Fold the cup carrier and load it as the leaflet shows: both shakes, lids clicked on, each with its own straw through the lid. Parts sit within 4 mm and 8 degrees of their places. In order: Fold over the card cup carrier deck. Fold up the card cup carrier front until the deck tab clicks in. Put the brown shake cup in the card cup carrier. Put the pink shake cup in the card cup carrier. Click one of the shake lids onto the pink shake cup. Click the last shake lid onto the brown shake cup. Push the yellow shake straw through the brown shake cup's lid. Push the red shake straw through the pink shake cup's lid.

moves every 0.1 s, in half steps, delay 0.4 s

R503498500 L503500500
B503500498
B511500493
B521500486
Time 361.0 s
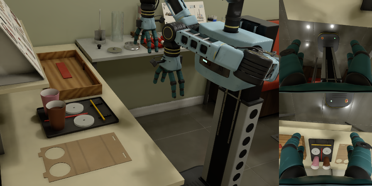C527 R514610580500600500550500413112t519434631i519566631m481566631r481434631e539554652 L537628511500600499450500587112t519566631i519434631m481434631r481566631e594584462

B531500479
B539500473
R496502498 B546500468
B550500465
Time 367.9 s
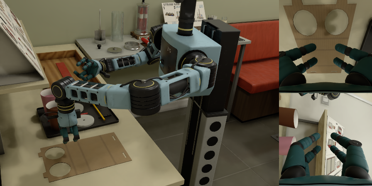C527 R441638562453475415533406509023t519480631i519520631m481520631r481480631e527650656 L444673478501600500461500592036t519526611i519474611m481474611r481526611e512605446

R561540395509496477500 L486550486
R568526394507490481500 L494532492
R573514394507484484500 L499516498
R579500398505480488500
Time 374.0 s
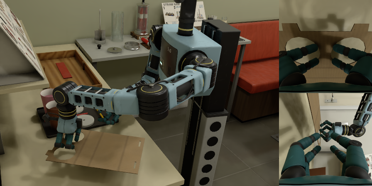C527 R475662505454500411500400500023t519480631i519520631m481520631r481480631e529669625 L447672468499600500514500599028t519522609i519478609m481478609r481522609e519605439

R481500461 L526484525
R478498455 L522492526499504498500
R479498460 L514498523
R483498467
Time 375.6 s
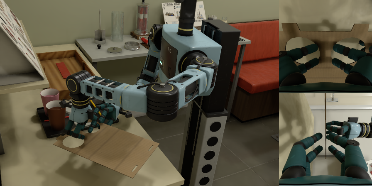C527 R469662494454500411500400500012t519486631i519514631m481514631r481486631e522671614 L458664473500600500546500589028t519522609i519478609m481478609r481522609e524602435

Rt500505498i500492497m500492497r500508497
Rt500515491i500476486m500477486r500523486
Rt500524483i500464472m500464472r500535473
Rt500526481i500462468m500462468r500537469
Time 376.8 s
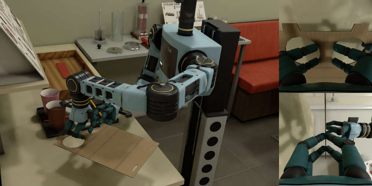C527 R469662494454500411500400500000t519495630i519506630m481506630r481495630e523671613 L458664473500600500546500589028t519522609i519478609m481478609r481523609e524602435

Lt500501501
hold
hold
L501496502
L501478502
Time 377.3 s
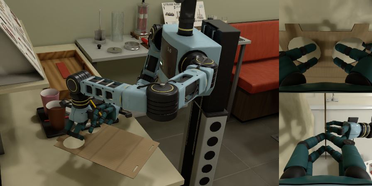C527 R469662494454500411500400500000t519495630i519506630m481506630r481495630e522671614 L458664473500600500546500589038t519527612i519473612m481473611r481527612e524602435

L503460500
L509450492506496501500
L516450484511488501500t500497497i500503497m500503497r500497497e531482482
R498500501500502500500 L520462478519480505500t500499500i500501500m500501500r500499500
R494500502 L524476475525472505500t500498499i500504498m500504498r500496498
R488498505499502498500 L527488473529468507500t500497499
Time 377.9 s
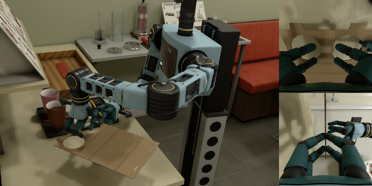C527 R469662494454500411500400500000t519495630i519506630m481506630r481495630e522671614 L458659472500600500546500589038t519527612i519473612m481473611r481527612e524601435

R482498507499504498500 L527492470531466506500t500498498
R474498509 L530494467532466507500t500498499i500505499m500505499r500498499
R469500510499506498500 L530494467530466508500t500499499i500501499m500501499
R465500511499506498500 L531496466530466508500t500497499i500503498m500503498r500496498
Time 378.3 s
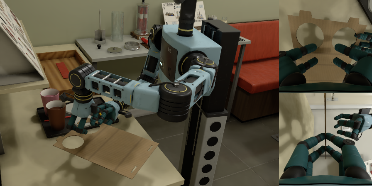C527 R468662494453500412500400500000t519495630i519506630m481506630r481495630e522671613 L462653468496599512534490593033t519525611i519476610m481476610r481525610e532599431

R462500511499508498500e489494493 L531496469529468507500t500496500i500502500m500502500r500496500
R461500512500508500500e488492495 L531494469531468506500t500499499i500503499m500502499r500498499
R459498513499508498500e488494495 L531496469531468506500t500498501i500501501m500501501r500498501
R459500513499508498500e488498492 L530496467532466507500t500499499i500502499m500502499r500498499
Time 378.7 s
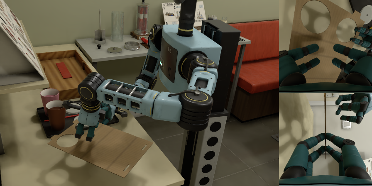C527 R463662495451500413499400500000t519495630i519506630m481506630r481495630e521671613 L466652463487595529515473595028t519523609i519479609m481479609r481523609e545602425

R461498512499508498500 L530496467530466508500t500500501i500500501m500499501r500500501
R462498511 L531494466530466508500t500499500m500500501
R466498510500506500500 L533496467530468508500r500500501
R471498509499506498500 L531496469532468507500
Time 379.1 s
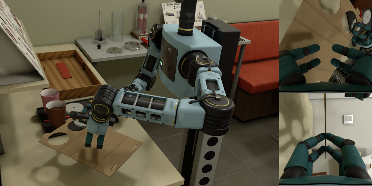C527 R456662497447500415498400501000t519495630i519506630m481506630r481495630e519670612 L472652457475587543497455589023t519520609i519481608m481481608r481520609e559603423

R475500508499506498500 L531498469531468506500
R482500507 L531498472531466506500
R488498505 L529502473529466507500
R494498505 L529508476530466508500
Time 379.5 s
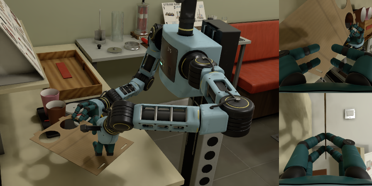C527 R449662498444500417498400501000t519495630i519506630m481506630r481495630e516670612 L476651451463577551484440578022t519519609i519481609m481481609r481519609e573604423

L526518475530466508500
L526536478530468508500
Rt500524484m500463469 L526554481529468507500
L523560486526472507500
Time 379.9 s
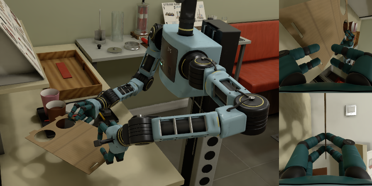C527 R445662499442500418498400501000t519495630i519506630m481506630r481495630e515669611 L481651445446563556471424558021t519519609i519481609m481481609r481519609e584603426

L519554489519476505500
L512536495513486503500
hold
hold
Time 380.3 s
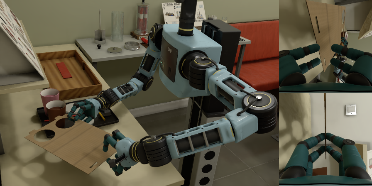C527 R445663500442500418497400501000t519495630i519506630m481506630r481495630e515669611 L486658441432549555465413535021t519519609i519481609m481481609r481519609e592603429

hold
hold
hold
L496496508506500510500t500499500i500501500m500501500r500499500
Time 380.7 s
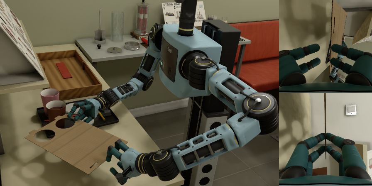C527 R445663499442500418497400501000t519495630i519506630m481506630r481495630e515669611 L487664440427544552464410525021t519519609i519481609m481481609r481519609e593605429

L492494515515500521500t500497498i500506497m500506497r500494497
L488492517522498529500t500497500i500503500m500503500r500497500
L487492519523498530500t500495498i500507496m500507496r500492496
L487494519521498532500t500501501i500500501m500500501r500500501
L487494519521500532500t500500501
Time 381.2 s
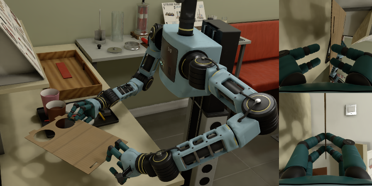C527 R445663499442500418497400501000t519495630i519506630m481506630r481495630e515669611 L487663441426540554467408524020t519518609i519482609m481481609r481518609e593605429

L487496516521498532500e451502481
L487498513520498527500e439496480
L491500508514498520500
hold
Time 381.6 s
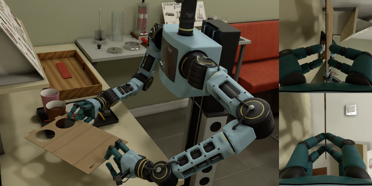C527 R445663499442500418497400501000t519495630i519506630m481506630r481495630e515669611 L484662443420521557483402512012t519514608i519487607m481487607r481513607e590608428

hold
Lt500495500i500505500m500505500r500495500
hold
Lt500495500r500495500
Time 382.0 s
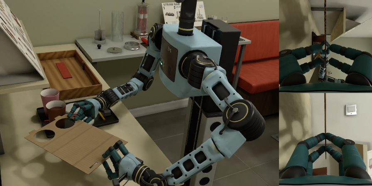C527 R445663499442500418497400501000t519495630i519506630m481506630r481495630e515669611 L482661445418500558500400499014t519515609i519485609m481485609r481515609e581608425

Lt500495500i500505500m500505500r500495500
Lt500495500i500505500m500505500r500495500
Rt500523485i500463468m500463468 Lt500495500i500505500m500505500r500495500
R501496502500502503500 L503498503499500498500t500499500i500500501m500505500r500498500
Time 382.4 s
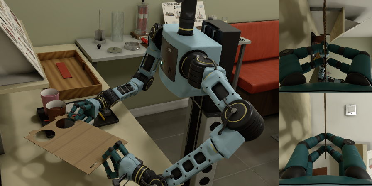C527 R445663499442500418497400501000t519495630i519506630m481506630r481495630e515669611 L482661445418498558501400499007t519511609i519488609m481488609r481512609e580608425

R501488502509502514500 L500496503495500494500t500496496i500507494m500507494r500493494
R503476500517500527500 L498492504490500488500t500491491i500515486m500514487r500486486
R504468502524500535500 L498490504486500483500t500487487i500519480m500518480r500481480e528494505
R506466501526500538500 L498490504486500480500t500488489i500518482m500517482r500482482e525488505
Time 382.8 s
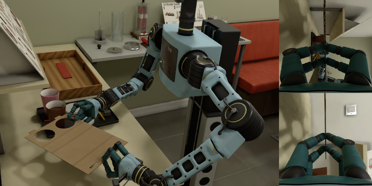C527 R445663500442500418498400501000t519495630i519506630m481506630r481495630e515669611 L482661445418498558501400499000t519507610i519492610m481492609r481507610e580608425

R507466499526500538500 L500490503486500480500t500489491i500517484m500516484r500483484
R507466496526500538500 L500490503486500480500
R512468495526500538500 L500490503486500480500
R513468494526500538500 L498490501486500483500
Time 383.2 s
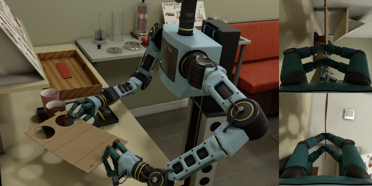C527 R445659499442500419513401491000t519495630i519506630m481506630r481495630e513668612 L481661446419508558493400505000t519505607i519494607m481494607r481506607e584608426

R515468493526500538500 L498492501488500486500
R516468492526500538500 L498494501491500489500
R517468489528500539500 L500496503494500490500
R519470489526500538500 L500496503492500491500
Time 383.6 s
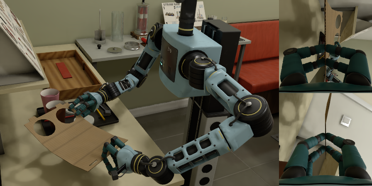C527 R447653498442500419536410474000t519495630i519506630m481506630r481495630e507666614 L481660446421523556481403513000t519505607i519494607m481494607r481506607e588606427

R521470488526500538500e456472497 L500494503492500491500
R521472488528500537500e458472496 L498494501492500491500
R523474486528500537500e461474491 L498496501494500490500
R524478485528500537500e467476489 L500496503494500490500
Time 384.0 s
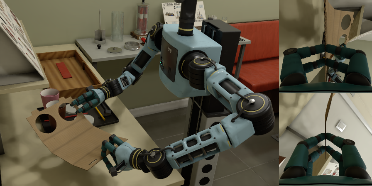C527 R449647496442500419556427460000t519495630i519506630m481506630r481494630e501663614 L481659445423532555474405518000t519505607i519494607m481494607r481506607e589604428

R527478485528500539500 L500496503492500491500
R528480484528500539500 L500494503492498491500
R528482484526500538500 L498496501492498491500
R528486484526500538500 L500496500492500491500
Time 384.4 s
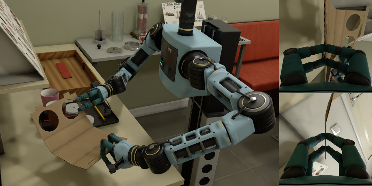C527 R453643494441500419570449449000t519495630i519506630m481505630r481494630e494658613 L480659445425538554469408522000t519505607i519494608m481494607r481506607e589603428

R527488485526500538500 L500496500494500492500
R526490484528500539500 L500498503495500491500
R528492484529498538500 L500496503495500491500
R528494484529498538500 L500496503494500492500i500517482m500517483r500484486
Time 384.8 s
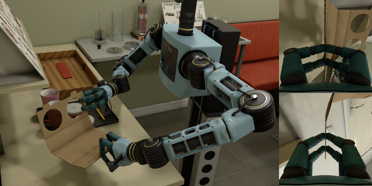C527 R458639490441500419579476443000t519495630i519506630m481505630r481494630e489655611 L480658445427545552464411526000t519506607i519494608m481494607r481506607e589602428

R528498484526500538500 L501496502494500492500
R528500484526500538500 L501496502494498492500
R528502484526500538500 L501496502495498491500
R527502485528500539500 L500496503495500491500
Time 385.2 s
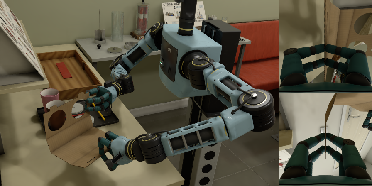C527 R463638487442500419581506442000t519495630i519506630m481505630r481494630e485651607 L480658445430550551460413529000t519506607i519494608m481494608r481506607e589601428

R524504488528500539500e481476477 L499494506493500488500
R518506490529500538500e481474480 L499492506490500485500
R516508492528500537500e482476481 L498490507489500483500
R515510493526500538500e487478482 L497490505487500482500
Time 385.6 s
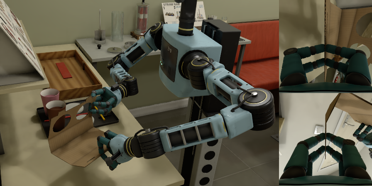C527 R467638483441500419576534445000t519495630i519506630m481505630r481494630e482648603 L480658445432555549456416532000t519506607i519494608m481494608r481506607e589600427

R516512494526500538500 L497492505487500482500
R516512494528500539500 L498492504487500482500
R513514494528500539500 L498492504487500485500
R512514495528500539500 L497492505487500485500
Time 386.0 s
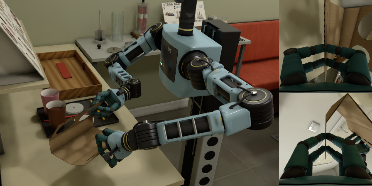C527 R471640481441500419565560453000t519495630i519506630m481505630r481494630e479644599 L479657446437563545449422537000t519506607i519494608m481494608r481506607e588600427

R510514497528500537500 L497492505490498485500
R510516497528500537500 L498492504491498486500
R509516498526500538500t500522486i500462467m500464469r500537468 L498494504491500489500
R507518499526500538500 L500494503491500489500
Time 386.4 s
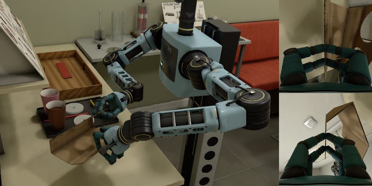C527 R473642479441500419548580465000t519495630i519506630m481505630r481494630e478641596 L479656446444572540442431542000t519506607i519494608m481494608r481506607e585599426

R507516499526500538500 L498494504490500488500i500517481m500517482r500484487
R506516501525500534500 L495492507487500482500
R504512502522500529500 L492490509484500474500
R503512503516500523500 L489490512477500467500
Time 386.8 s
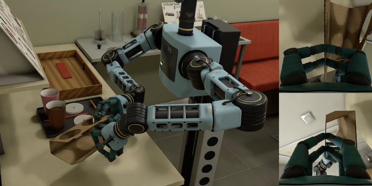C527 R474646478441500419527594480000t519495630i519506630m481505630r481494630e476638593 L478655447449578536436438546000t519506607i519494608m481494608r481506607e582600425

R501506502513500518500 L487488513472500463500
R503504500510500512500 L486488512472498463500
Re496490493 L492490509479498475500
R503500503503500503500 L497494505
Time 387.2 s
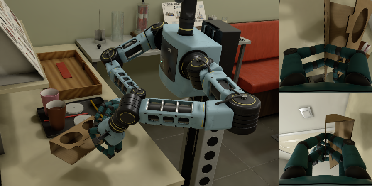C527 R475649478441500419508599494000t519495630i519506630m481505630r481494630e475635591 L477654447460586530430450551000t519506607i519494608m481494608r481506607e577602424

L501498504496500495500
hold
hold
hold
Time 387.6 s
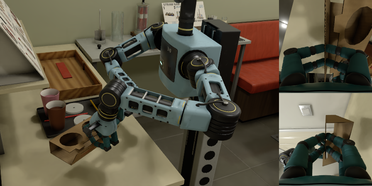C527 R475650478442500419501600499000t519495630i519506630m481505630r481494630e475633590 L475652448476596516422471556000t519506607i519494608m481494608r481506607e564606423

L501498502
hold
R504498505 Lt500490492i500517480m500517481
hold
hold
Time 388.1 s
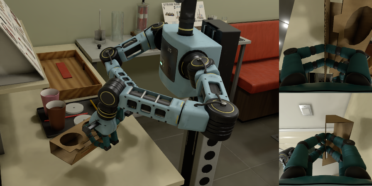C527 R475650478442500419501600500000t519495630i519506630m481505630r481494630e474633590 L475652448477596516422472556000t519506607i519494608m481494608r481506607e562607423

hold
L498498504494498492500
R503500503500500503500 L495496507489498483500
R501500504 L492494509484500477500
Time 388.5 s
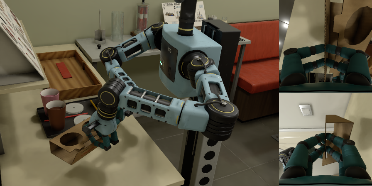C527 R475650478442500419501600500000t519495630i519506630m481505630r481494630e474633590 L476652448477596516422472556000t519506607i519494608m481494608r481506607e562607423

L489494509482500476500
L489496509481500474500
R503498503500500500500 L491496511480498473500
L489496512477498470500
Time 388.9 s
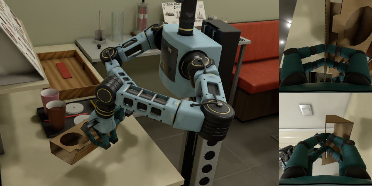C527 R475650478441500419500600499000t519495630i519506630m481505630r481494630e474633590 L475652449483598512421479557000t519506607i519494608m481494608r481506607e559608423

L489496512476500468500
L487496513476500471500e421490530
R503498503500500500500 L489496512477500472500m500517480r500485488e431482529
L494496508485498482500e453484521
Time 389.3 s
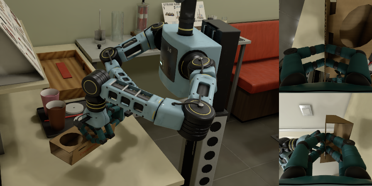C527 R475650478441500419501600499000t519495630i519506630m481505630r481494630e474633590 L473651450499600501419499558000t519506607i519494608m481494608r481506607e547609425

hold
hold
hold
hold
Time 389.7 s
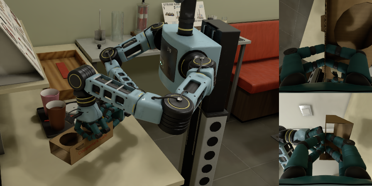C527 R475650478441500419501600499000t519495630i519506630m481505630r481494630e474633590 L471651451517598487421521557000t519506607i519494608m481494608r481505607e534608430

R503498503t500517491i500469477m500471480r500531478 L501500504501500504500
Rt500506497i500488494m500489494r500512494 L501500504505500509500e510492494
Rt500499500i500501500m500501500r500499500 L500500503507498512500
R507498505t500497500i500503500m500503500r500497500 L500498503510498512500
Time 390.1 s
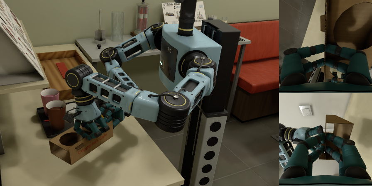C527 R475650478441500419501600499000t519495630i519506630m481505630r481494630e474633589 L471651451519597486421524557000t519506607i519494608m481494608r481505607e531607431

R515498518t500495500i500505500m500504500r500495500
R524498538497498500500t500486501i500512500m500513500r500487500
R519494554496492498500t500488501i500512500 Le502492499
R509492560490484498500t500494500i500506500m500506500r500494500
